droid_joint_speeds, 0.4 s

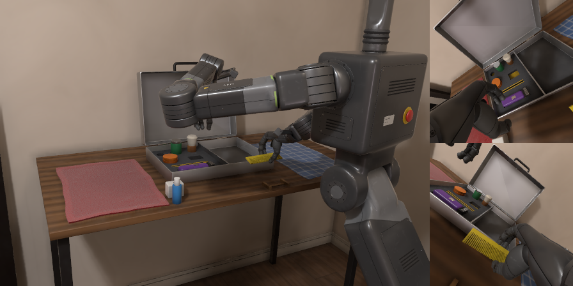R joints 66 17 -108 125 6 -110 115, 360 -20 89, 32 -1 -95, 94 -13 32, 33, tips 15 22 124, 24 70 125, 6 71 125, -10 41 57, -22 41 52. L joints 73 48 -67 108 65 -87 49, 470 193 208, -23 0 -97, -97 12 23, 42, tips 15 -19 124, 24 -76 125, 6 -75 125, -10 -40 66, -21 -39 59. Torso joints 356. Base. Camera -552 1003 560, 73 -61 -30, -63 -77 4

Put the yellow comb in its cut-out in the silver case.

[0.26, 0.07, -0.32, -0.16, -0.58, 0.18, 0.03, 0.81, 0.000, 0.000, 0.000, 0.000, 0.000, 0.000, 0.000, 0.000, 0.000, 0.000, 0.000, 0.000, -0.001, 0.002, -0.004, 0.18, -0.81, -0.12, -0.82, 0.15, -0.32, 0.17, 0.69, 0.000, -0.005, 0.000, 0.000, 0.011, 0.000, 0.000, 0.012, 0.000, 0.000, -0.002, 0.004, -0.001, 0.003, 0.000, -0.001, 0.000, 0.000, 0.000]
